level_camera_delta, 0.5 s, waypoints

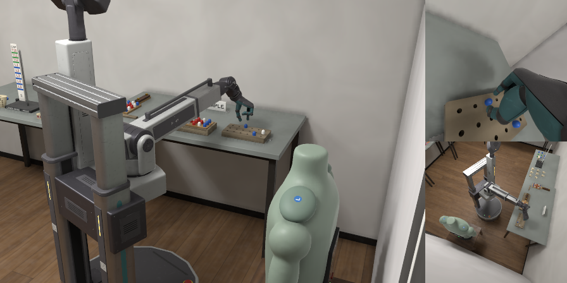R 179 814 2182, -1 100 0, 93 1 38, 11, tips 15 26 122, 15 69 123, 6 36 87, -9 31 78, -18 32 70. Base. Camera 1673, 1 40 92, 100 -2 0

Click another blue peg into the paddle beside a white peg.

R510533500500500499499t500500500i500500500m500500500r500500499l500500500 B500500500
